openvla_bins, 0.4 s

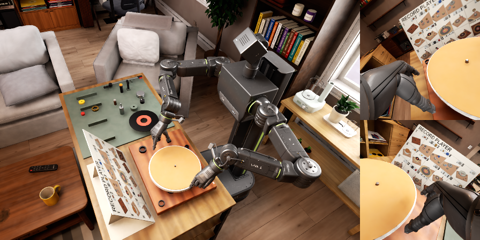R -93 116 1157, 6 78 62, -75 44 -49, 54, tips 12 -6 104, 13 84 105, 5 36 62, -8 34 55, -18 33 50. L 78 266 1029, -20 56 81, 75 -44 49, 54, tips 13 6 104, 13 -83 106, 5 -37 63, -8 -34 56, -18 -33 50. Base. Camera 1067, 6 -69 -73

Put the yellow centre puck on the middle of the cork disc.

128 127 128 128 128 128 170 128 128 128 128 128 128 128 128 128 128 128 128 128 128 128 128 127 128 128 128 128 169 128 128 128 128 128 128 128 128 128 128 128 128 128 128 128 137 56 168
